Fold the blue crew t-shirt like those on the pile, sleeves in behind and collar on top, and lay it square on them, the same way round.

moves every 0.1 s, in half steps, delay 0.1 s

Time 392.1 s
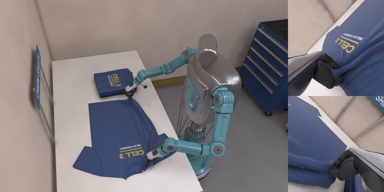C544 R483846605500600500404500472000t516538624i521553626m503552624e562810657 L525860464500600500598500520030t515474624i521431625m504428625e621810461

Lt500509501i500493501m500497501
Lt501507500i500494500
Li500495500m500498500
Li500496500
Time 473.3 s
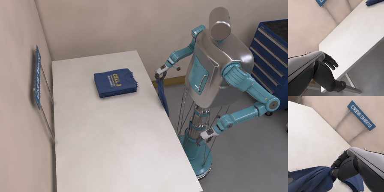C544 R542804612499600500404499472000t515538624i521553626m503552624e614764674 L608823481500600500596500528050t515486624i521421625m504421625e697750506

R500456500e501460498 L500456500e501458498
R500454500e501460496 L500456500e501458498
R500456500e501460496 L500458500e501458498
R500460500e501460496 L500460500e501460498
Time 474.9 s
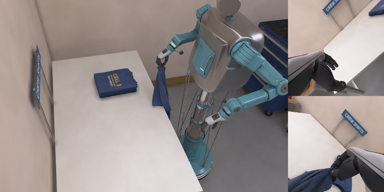C544 R542769612500600500404500472000t515538624i521553626m503552624e616730672 L608787481500600500596500528050t515486624i521421625m504421625e697715504

R500454500e503458497 L500456500e501456498
R500456500e503458497 L500456500e501456496
R500460500e503458497 L500460500e499458497
R500466500e506458496 L500468500e498460499
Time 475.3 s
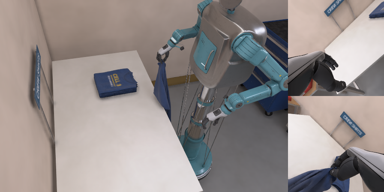C544 R542760613499600500404500472000t515538624i521553626m503552624e616721671 L608778481500600500596500528050t515486624i521421625m504421625e697706504

R500472500e506466494 L500474500e498466499
R501480498e506478494 L501482498e499478497
R500488500e504490495 L500488500e501488496
R500494500
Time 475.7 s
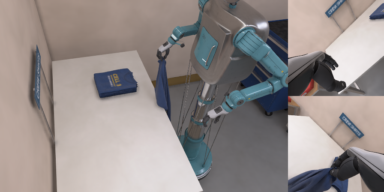C544 R542756612499600500404499472000t515538624i521553626m503552624e618716670 L608774481500600500596500528050t515486624i521421625m504421625e697700503

hold
hold
hold
hold
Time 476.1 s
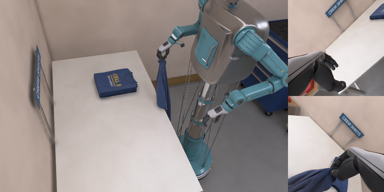C544 R542756612499600500404500472000t515538624i521553626m503552624e618716670 L608774481500600500596500528050t515486624i521421625m504421625e697700503

hold
hold
hold
hold
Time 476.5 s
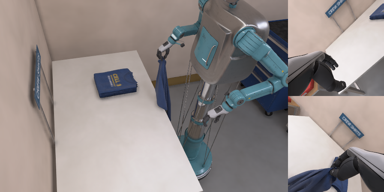C544 R542755612499600500404500472000t515538624i521553626m503552624e618716670 L608774481500600500596500528050t515486624i521421625m504421625e697700503

hold
hold
hold
hold
hold
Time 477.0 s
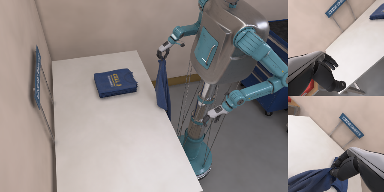C544 R542755612499600500404500472000t515538624i521553626m503552624e618716670 L608774481500600500596500528050t515486624i521421625m504421625e697700503

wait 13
R495490496 L497500497500502500500
R487480493 L494500494500504500500
R481472489 L491500490500506500500
R479468488 L489500490500508500500
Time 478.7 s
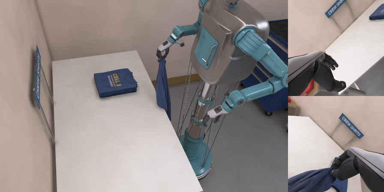C544 R540753612499600500404499472000t515538624i521553626m503552624e614718669 L607774480500600500596500527050t515486624i521421625m504421625e696700500

R475464487 L487500489500508500500
R473460486 L487500489500508500500
R471458485 L486502486500510500500
R469456485 L486502486500510500500
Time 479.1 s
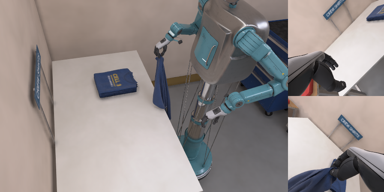C544 R535745609499600500404499472000t515538624i521553626m503552624e605720666 L605774478500600500598500521050t515486624i521421625m504421625e695701493

R468456482 L484502486500510500500
R470456483 L485500488500510500500
R470456483 L485500488500510500500
R469456485 L486500486500510500500
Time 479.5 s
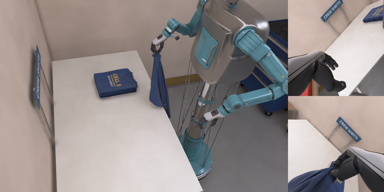C544 R528736605499600500404499472000t515538624i521553626m503552624e592722660 L602774475500600500599500513050t515486624i521421625m504421625e692701485

R469456485 L484502486500510500500
R469456485 L486502486500510500500
R470456483498500499500 L485502488500510500500
R470456483 L485500488500510500500
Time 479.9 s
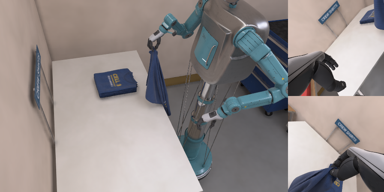C544 R522727602499600500404500472000t515538624i521553626m503552624e580721655 L598775473500600500600500506050t515486624i521421625m504421625e689700478

R470456483 L483500488500510500500
R472456484 L486502486500510500500
R473458482 L486502486500510500500
R476456479 L485500488500510500500
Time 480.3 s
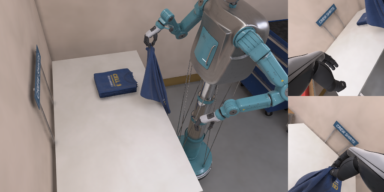C544 R516718599500600500404500472000t515538624i521553626m503552624e569719649 L595775470500600500600500499050t515486624i521421625m504421625e685698470

R479456476500498500500 L483500488500510500500
R482456472500496500500e448470479 L484500486500510500500
R485456469500494500500e446462491 L486502486500510500500
R485456469500494500500e448460492 L486502486500510500500
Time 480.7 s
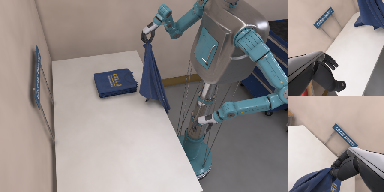C544 R512709593500600500405500470000t515538624i521553626m503552624e558713644 L592775467501600500600499492050t515486624i521421625m504421625e680696463

R486458467500494500500e452462487 L485502488500510500500
R486458467e453458488 L485500488500510500500
R488456468498496499500e454454492 L486502491501508503500
R488456468498494499500e458452493 L488502492501508503500
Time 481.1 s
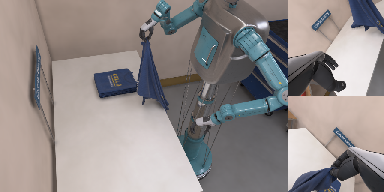C544 R509701587500600500406500467000t515538624i521553626m503552624e548703642 L589775465500600500599500484050t515486624i521421625m504421625e675694457

R488456468500494500500e460452488 L488502492501510503500
R488456468500494500500e465454485 L488502492501510503500
R486456467498494499500e468456482 L487504493503510503500
R486456467497494501500e470454483 L487504493503510503500
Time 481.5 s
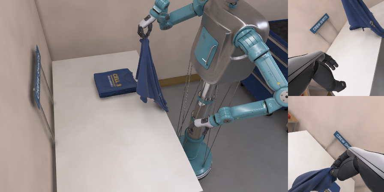C544 R506692580500600500407500463000t515538624i521553626m503552624e540693638 L586776463498600501598502478050t515486624i521421625m504421625e670690452

R486458467499494502500e471450485 L487504493501510503500
R488458468500494500500e472446488 L487502493501510503500
R488456468e475444487 L488502492501508503500
R488456468498496499500e477444487 L488502492501508504500
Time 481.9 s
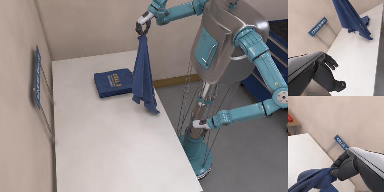C544 R503683573500600500409500459000t515538624i521553626m503552624e534682635 L583777462497600502596504471050t515486624i521421625m504421625e665688448

R488456468500494500500e480444491 L490504492501510503500
R487458470500494500500e483446488 L490504492501510503500
R486456467499494502500e486446486 L487502493501510503500e486504497
R489460466497494501500e488446485 L487504493501508503500e491510501
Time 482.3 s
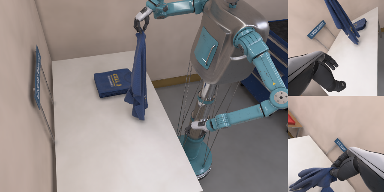C544 R501674567500600500410500456000t515538624i521553626m503552624e530671632 L581777460494600503593506465050t515486624i521421625m504421625e662688446

R492462463498494499500e491448484 L487502493501508503500e494516506
R497470461500494500500e494452481 L487502493501510503500e497520509
R502476458500494500500e496456482 L488502492501510504500e495520509
R506484453500492500500e498464482 L488504492502510505500
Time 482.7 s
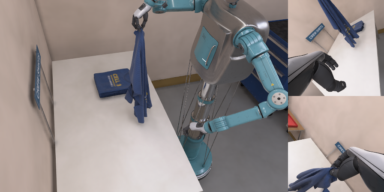C544 R499667559500600500412500452000t515538624i521553626m503552624e529660628 L578778459493600504591508458050t515486624i521421625m504421625e660691448

R509488450497492501500e499474468 L487504493501510503500
R511492446497492501500e501488462 L487504493501510503500
R513496447500492500500e502492458 L487504493501508503500
R513496447500492500500e503486461 L488502492501508503500
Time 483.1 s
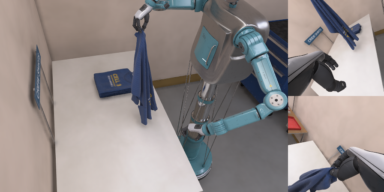C544 R501665548500600500415500447000t516538624i521553626m503552624e529656621 L576779457491599506587511452050t515486624i521421625m504421625e658696450

R513494447500492500500e504480465 L490502492501510503500
R513494447500490500500e504470470 L487502493501510503500
R513492447498490499500e506466472 L487504493501510503500
R513492447497492501500e507466469 L487504493501508503500
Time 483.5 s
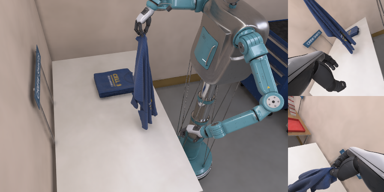C544 R504664537500600500419500441000t516538624i521553626m503552624e530651614 L573779456489599508583513447050t515486624i521421625m504421625e655699451

R512496449500492500500e509476463 L490504492501508503500
R512494449500492500500e510482459 L490502492501510503500
R512494453498492499500 L489502494501510503500
R510496459497494501500 L489502494501508503500
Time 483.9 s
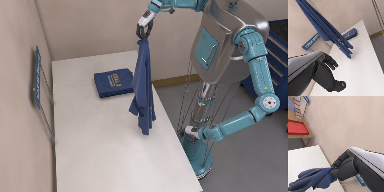C544 R506663526500600500422500437000t516538624i521553626m503552624e532647606 L571780454488599510579515441050t515486624i521421625m504421625e652702452

R508496467499494502500 L491502497
R507496475 L492502497499504502500
R505498485500498500500
R502498494
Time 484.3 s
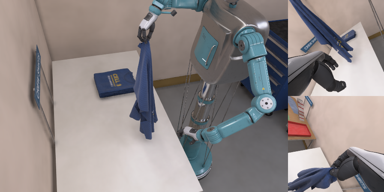C544 R508663520500600500425500434000t516538624i521553626m503552624e533646601 L569780454487599510577517438050t515486624i521421625m504421625e649703453

hold
hold
hold
R500500500
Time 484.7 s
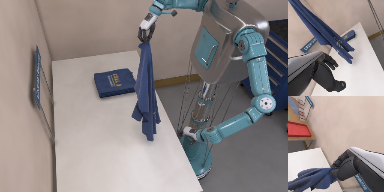C544 R508662519500600500425500434000t516538624i521553626m503552624e533646601 L569780454487599510577517438050t515486624i521421625m504421625e649703453

R498500499
R496500499
R498500499
hold
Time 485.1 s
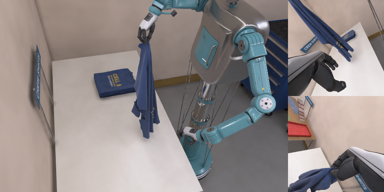C544 R507663519500600500425500434000t516538624i521553626m503552624e533646601 L569780454487599510577517438050t515486624i521421625m504421625e649703453

hold
hold
hold
hold
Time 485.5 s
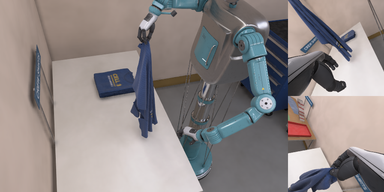C544 R507663519500600500425500434000t516538624i521553626m503552624e533646601 L569780454487599510577517438050t515486624i521421625m504421625e649703453

hold
hold
hold
hold
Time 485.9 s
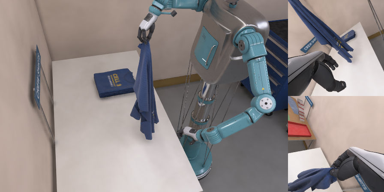C544 R507663519500600500425500434000t516538624i521553626m503552624e533646601 L569780454487599510577517438050t515486624i521421625m504421625e649703453

hold
hold
hold
hold
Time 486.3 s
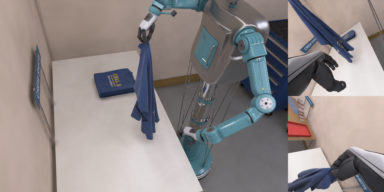C544 R507663519500600500425500434000t516538624i521553626m503552624e533646601 L569780454487599510577517438050t515486624i521421625m504421625e649703453

hold
hold
hold
hold
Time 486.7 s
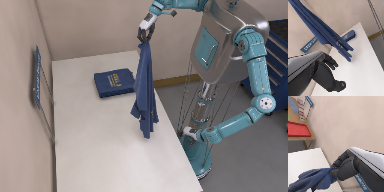C544 R507663519500600500425500434000t516538624i521553626m503552624e533646601 L569780454487599510577517438050t515486624i521421625m504421625e649703453

hold
hold
hold
hold
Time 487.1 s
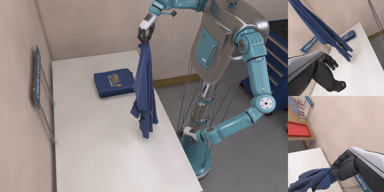C544 R507663519500600500425500434000t516538624i521553626m503552624e533646601 L569780454487599510577517438050t515486624i521421625m504421625e649703453

hold
hold
hold
hold
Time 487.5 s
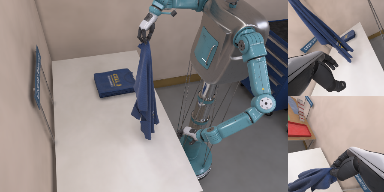C544 R507663519500600500425500434000t516538624i521553626m503552624e533646601 L569780454487599510577517438050t515486624i521421625m504421625e649703453

hold
hold
hold
hold
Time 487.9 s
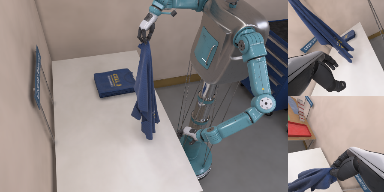C544 R507663519500600500425500434000t516538624i521553626m503552624e533646601 L569780454487599510577517438050t515486624i521421625m504421625e649703453

hold
hold
hold
hold
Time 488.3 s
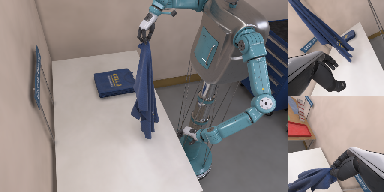C544 R507663519500600500425500434000t516538624i521553626m503552624e533646601 L569780454487599510577517438050t515486624i521421625m504421625e649703453

hold
hold
hold
hold
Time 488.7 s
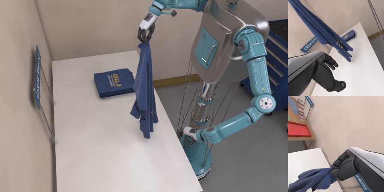C544 R507663519500600500425500434000t516538624i521553626m503552624e533646601 L569780454487599510577517438050t515486624i521421625m504421625e649703453

hold
hold
hold
hold
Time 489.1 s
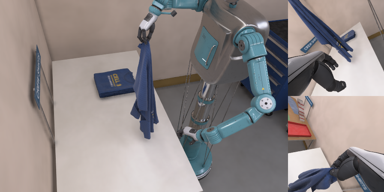C544 R507663519500600500425500434000t516538624i521553626m503552624e533646601 L569780454487599510577517438050t515486624i521421625m504421625e649703453

hold
hold
hold
R500498500 L499500504503496499500
R499496502500502500500 L497500508506492500500
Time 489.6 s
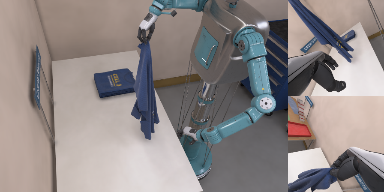C544 R507663519500600500425500434000t516538624i521553626m503552624e533646601 L569780454487599511577517439050t515486624i521421625m504421625e650703453

R499494502500504500500 L495500513508488501500
R499492502500504500500 L493500514509484499500
R499492502500506500500 L491500518511480500500
R499492504500506500500 L491500520513478500500
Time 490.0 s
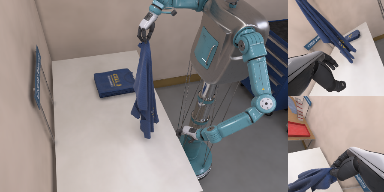C544 R507661520499600500423499437000t516538624i521553626m503552624e534645601 L567780457486598516584520449050t515486624i521421625m504421625e651704454

R499492504500506500500 L491498520515478501500
R499492504500506500500 L490498522515478499500
R499492504501506498500 L490500522513478498500
R497492503501506498500 L490500522513478500500
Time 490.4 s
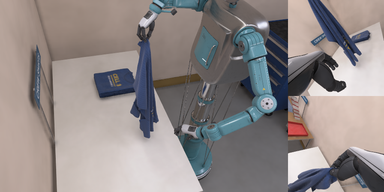C544 R507660520500600500420500440000t516538624i521553626m503552624e534644601 L565780462483596523591524465050t515486624i521421625m504421625e653706456

R497490503500508500500 L493500521513478500500
R499490504500508500500 L493500521513478500500
R501492504500506500500 L492500523513478498500
R499492504500506500500 L490500522513478498500
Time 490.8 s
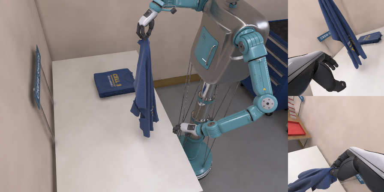C544 R506658521500600500417500444000t516538624i521553626m503552624e534642600 L563780466479594529595526483050t515486624i521421625m504421625e656707458

R497492503500506500500 L490500522513478500500e508500501
R497492503500506500500 L490500522513478500500
R499492504500506500500 L493500521513476498500
R499490504500506500500 L492500523515476501500
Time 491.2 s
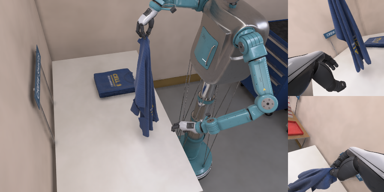C544 R506657522500600500414500448000t515538624i521553626m503552624e535641600 L561780471475591534596526502050t515486624i521421625m504421625e657707458

R499490504500506500500 L492500523513478500500
R499490504500506500500 L490500522513478500500
R497492503500508500500 L488498521513478500500
R497492503500508500500 L489500524515478499500
